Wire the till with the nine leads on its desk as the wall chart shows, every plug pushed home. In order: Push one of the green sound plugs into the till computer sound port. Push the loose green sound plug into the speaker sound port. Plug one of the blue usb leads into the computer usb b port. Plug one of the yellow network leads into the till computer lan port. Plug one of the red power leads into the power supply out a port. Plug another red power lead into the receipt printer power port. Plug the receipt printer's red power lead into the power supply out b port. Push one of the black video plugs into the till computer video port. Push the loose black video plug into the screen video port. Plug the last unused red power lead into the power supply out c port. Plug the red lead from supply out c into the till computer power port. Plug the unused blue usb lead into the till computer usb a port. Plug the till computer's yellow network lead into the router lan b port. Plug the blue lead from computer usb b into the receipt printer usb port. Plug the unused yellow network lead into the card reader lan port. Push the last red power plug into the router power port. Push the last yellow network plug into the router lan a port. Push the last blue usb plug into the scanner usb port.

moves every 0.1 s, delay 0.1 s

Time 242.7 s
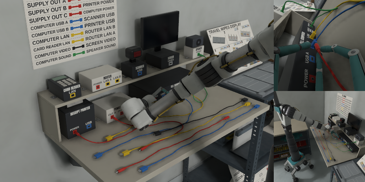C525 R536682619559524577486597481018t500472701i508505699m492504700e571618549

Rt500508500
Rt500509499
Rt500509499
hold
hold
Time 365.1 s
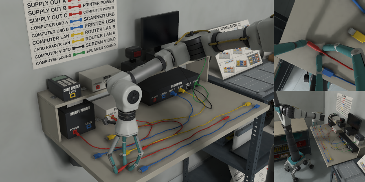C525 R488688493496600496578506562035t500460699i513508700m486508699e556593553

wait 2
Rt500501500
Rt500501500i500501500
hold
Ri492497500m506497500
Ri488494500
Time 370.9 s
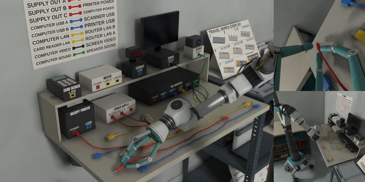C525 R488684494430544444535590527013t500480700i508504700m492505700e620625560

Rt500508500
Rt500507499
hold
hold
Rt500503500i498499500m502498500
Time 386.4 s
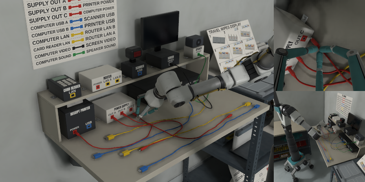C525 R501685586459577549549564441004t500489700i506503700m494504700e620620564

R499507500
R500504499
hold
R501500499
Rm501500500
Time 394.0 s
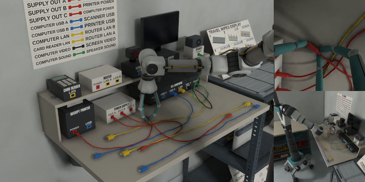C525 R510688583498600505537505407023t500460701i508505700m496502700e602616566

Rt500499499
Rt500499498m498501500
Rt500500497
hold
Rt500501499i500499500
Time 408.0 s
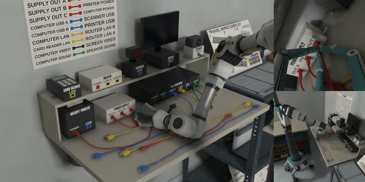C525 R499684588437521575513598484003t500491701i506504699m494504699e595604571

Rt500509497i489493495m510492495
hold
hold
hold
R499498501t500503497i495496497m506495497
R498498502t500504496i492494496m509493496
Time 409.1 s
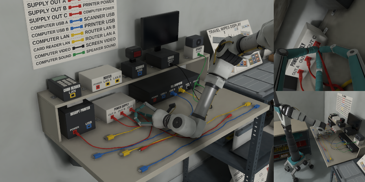C525 R499684589437521575513598484002t500491699i506502698m495503698e595604571

hold
Rt500504498i495498498m505497498
Rt500506497i492496497m507496497
R497499504t500507496i489494496m509494496
R495499505t500509496i486492495m511491495
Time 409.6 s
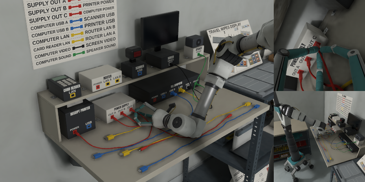C525 R499684589437521575513598484002t500492700i506504699m494504699e595604571

R494499506t500510497i484490494m514489494
R493498507t500511498i482488493m516486493
R494498508
hold
Rt500503499i496496497m506496497
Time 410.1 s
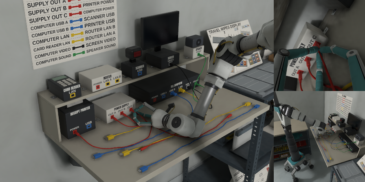C525 R497684590437521575514598484002t500492700i505503699m494503699e594604571

Rt500505499i494495496m508495496
Rt500507498i492493494m511493494
Rt500509498i489491493m514491493
R498498504t500510497i487489492m516489492
R499498502t500512497i484487492m518487492
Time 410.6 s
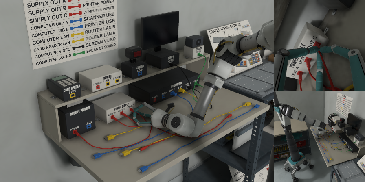C525 R497684590437521575513598484002t500492700i506504698m495504698e594604571

R500499500
R501499499
R502499498
R502498498
hold
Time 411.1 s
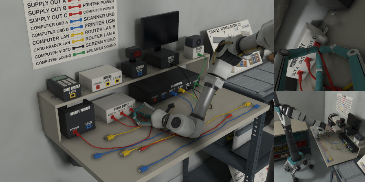C525 R497684590437521575513598484002t500491701i506503698m495503699e594604571

hold
hold
Rt500497500i501501500m497502500
Rt500485500i514508500m486508500
Rt500488498i513507498m487507498
Rt500487498i513508499m488507499
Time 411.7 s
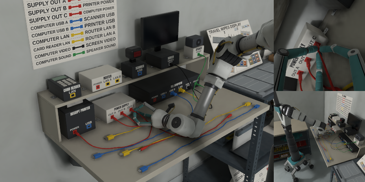C525 R498684590437521575513598484010t500486701i509504698m491504699e595604571

Rt500483499i500501501m499501501
Rt500481500i496498502m503499502
Rt500487501i494497502m505498502
Rt500496501i496498501
Rm502500500
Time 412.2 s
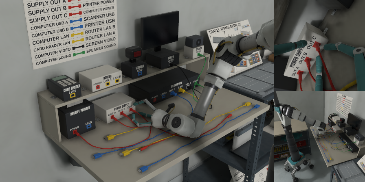C525 R498684590437521575513598484038t500460699i515508699m485508699e595604571

Rt500501500
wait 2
R505489493
R511480486
R522473475500501500500e512488509
R533470468499503499500
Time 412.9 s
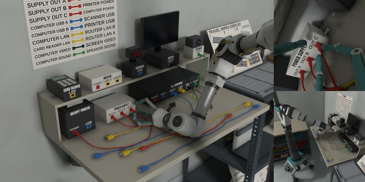C525 R499682588437521575513598484035t500460700i513508700m487508699e596603572

R546467472494510495500
R555463480488517492500
R561460489482524489500e530477516
R562461495480527489500e530475515
R562466499478528490500e531473514
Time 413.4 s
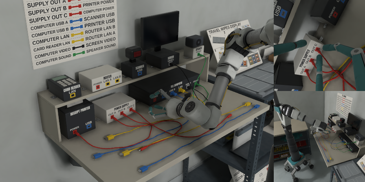C525 R520668579453536581517593468035t500460700i513508700m487508699e606596577

R562474501477528492500e534472512
R562485503476529494500
R562496504476529495500
R561505506476529497500
R561511508475529500500
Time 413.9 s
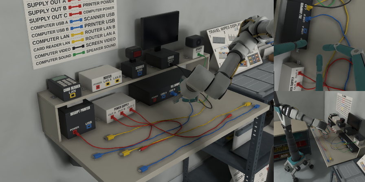C525 R553662579495570571503571430035t500460700i513508700m487508699e625582582

R561513510475528502500
R561514511475528505500
R560514512476528507500
R560514513477528508500
R559514514478527510500
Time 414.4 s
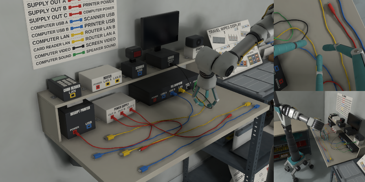C525 R581670582514592537466540415035t500460700i513508700m487508699e653564579

R557514513480526512500e562461471
R549515512483523512500
R539517509487518510500
R525520506492512506500
R514522502495506503500
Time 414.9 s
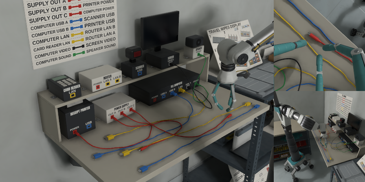C525 R602678585506600508433510426035t500460700i513508700m487508699e672552569

R505515499
R502507499
R500501499
hold
hold
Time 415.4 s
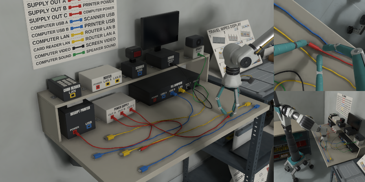C525 R605683586505600504431506428035t500460700i513508700m487508699e671552570

hold
hold
R499499499
hold
hold
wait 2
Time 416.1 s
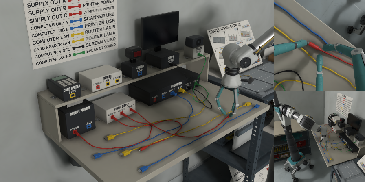C525 R604683586505600505431507428035t500460700i513508700m487508699e671552570

R499503499
R497507500500500501500
R498509500
R499508499
R500507498
R500505498
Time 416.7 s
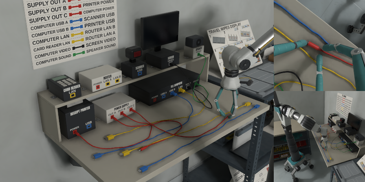C525 R603686586504600504431506428035t500460700i513508700m487508699e670553571

R500503499
Rt500501499
hold
hold
hold
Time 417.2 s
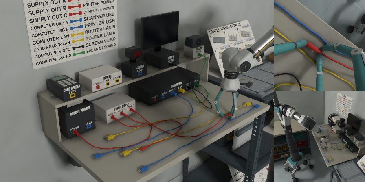C525 R603688586504600505431506428035t500460699i513508700m487508699e669554572

Ri494497500m506496500
Rt500501501
Rm505497500
Rt500501502
hold
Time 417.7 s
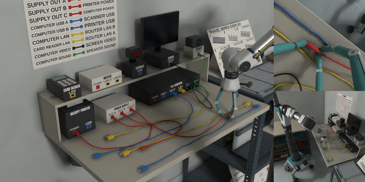C525 R603688586504600505431506428026t500460701i508505699m493504699e669554572

Rt500501500
Rt500500499
Rt500500497
Rt500500497
hold
hold
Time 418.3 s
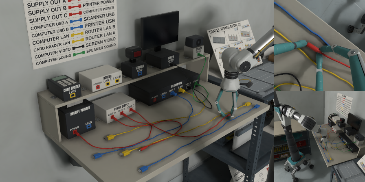C525 R603688586504600505431506428026t500460697i508505700m493504699e669554572

Rt500500501
Rt500500502
Rt500501502
R500498498502500498500t500503502
R499498497505500495500t500502502
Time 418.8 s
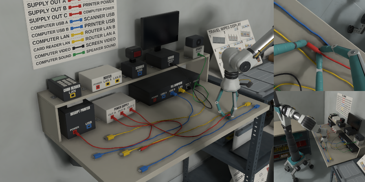C525 R604688586504600505431507428025t500460700i508505700m493504699e669554572

R497498496509500491500t500502502
R496498495512500488500t500500501
R496498495515500486500t500499499
R496497495517500485500t500498498
R496498495517500484500
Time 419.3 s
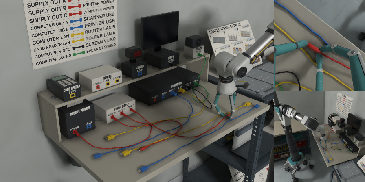C525 R603687586519596520434528431025t500461701i508505700m492504699e662559575

R496498495517500484500
R496498495517500484500
R497498495517500484500e456531509
R497499495517500484500
R496499496518500484500
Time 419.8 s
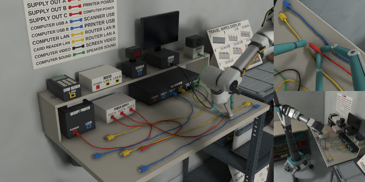C525 R603686586541581542444559442026t500460699i508505700m492504699e645573581

R497501495517500484500
R498501495517500484500
R498501495517500484500
R498502495517500484500e446523494
R499501497514500488500e449509496
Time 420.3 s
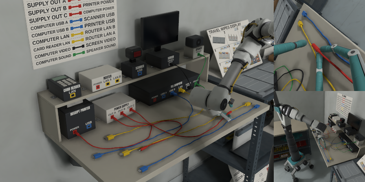C525 R603685586558555560462584460026t500460699i508505700m492504699e624588581

R498498499508500493500
hold
R502498499
hold
hold
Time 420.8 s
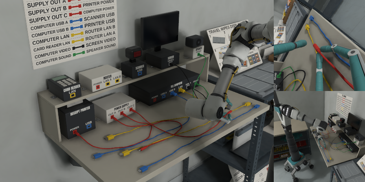C525 R603684586562544565470590468026t500460699i508505700m492504699e611590580

hold
hold
Rt500504500
Rt500505502
Rt500505502
Rt500506501
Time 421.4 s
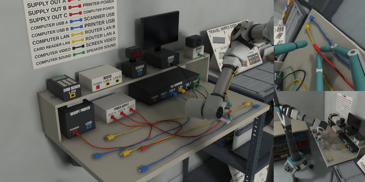C525 R603684586562544565470590468024t500463700i508505700m492504699e611590580

Rt500509500
Rt500509500
Rt500509499
Rt500509499
Rt500509499
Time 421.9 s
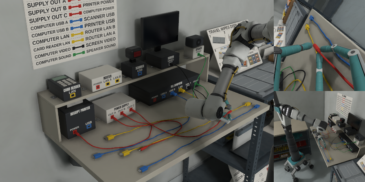C525 R603684586562544565470590468015t500475701i508505700m492504699e611590580

Rt500508499
Rt500507499
hold
Rt500503500
Rt500503500i500499500
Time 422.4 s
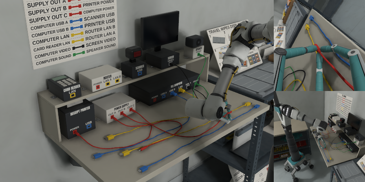C525 R603684586562544565470590468008t500488699i508505700m492504699e611590580

Rt500503500
Rt500502500i499498500
R501499498i499498499
Rt500499500i498498499
Rt500498499
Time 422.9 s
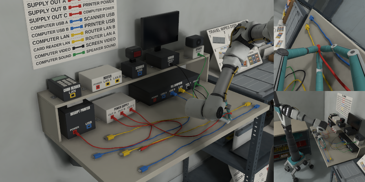C525 R603684586562544565470590468006t500490700i508504700m492504700e611590580

R501498499t500498499i498499499
hold
Rt500501500i498501499
Rt500503501i496500500m502499500
Ri495499500m503499500
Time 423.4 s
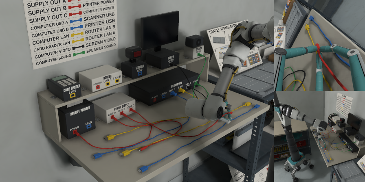C525 R603684586562544565470590468006t500488699i507504699m492504700e611590580

Rt500503500i495498501m505497500
Rt500504499i496497500m507496499
Rt500505499i497496500m508495498
Rt500507498i497496498m509495496
Rt500508498i499497498m507496497
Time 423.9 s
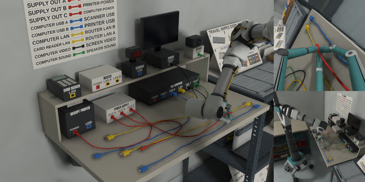C525 R603684586562544565470590468003t500490700i506503701m494504701e611590580

Rt500508497i501499498m505496497
hold
hold
Rt500499500i496499499m498497499
Rt500498500i493498498m497494498
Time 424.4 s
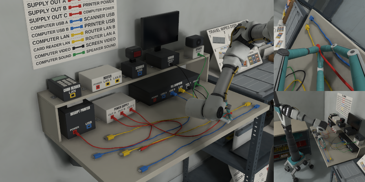C525 R603684586562544565470590468004t500492699i509504700m495506700e611590580

Rt500497501i490497498m497492498
Rt500499500i491497497m500492497
Rt500503500i494497498m504495498
R500493497t500507499i499497499m509499499e498495501
R498485496e494486503
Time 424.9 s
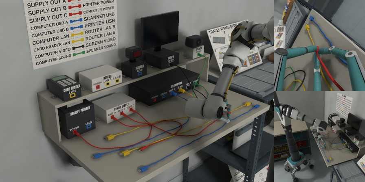C525 R603684586562544565470590468004t500488701i501503698m490499699e611590580

R494480492e486482503
R489479487t500503498i505499500m504503499e479479503
R488482485i506498500m506504498e477483501
R488486486t500503497i507498500m507504498e479488499
R493491490t500504497i503497500m505500498e487493499
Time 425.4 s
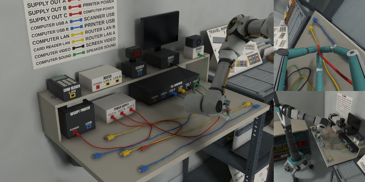C525 R599677582562544565469590468005t500491700i509504700m496506699e603582581

Rt500504498i497497499m502496499
Rt500503500i491499499m498491500
hold
hold
hold
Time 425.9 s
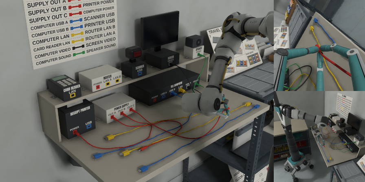C525 R598676580562544565470590468004t500491699i508503700m494504700e601582581

Rt500501501i497500499m502500499
R498498499500499500500i496500498m504500498
R492497500498495501500t500502501m505500498
R484494502496489503500t500503499i496499497m506498497
R477492504494484504500t500504498i496498497m506497497
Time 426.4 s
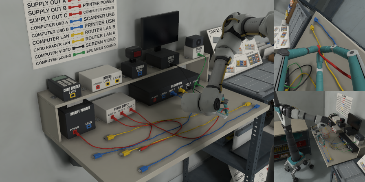C525 R596675581560545566470589466004t500491701i506505700m494505700e601581581

R472491506493481505500i495496497m506495497
R470490507492479505500
R469491507492478505500e521489505
R469492507494477504500e527496505
R471493507496477503500e529503503
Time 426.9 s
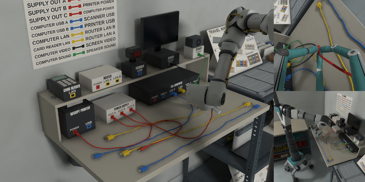C525 R582673585535557574477582448003t500491700i507504699m495504699e608576583

R473495507498476502500e530508501
R474496507500476502500e529509500
R475498506502476501500e529510500
R477498507504476501500e527509499
R478499507504476500500e528508498
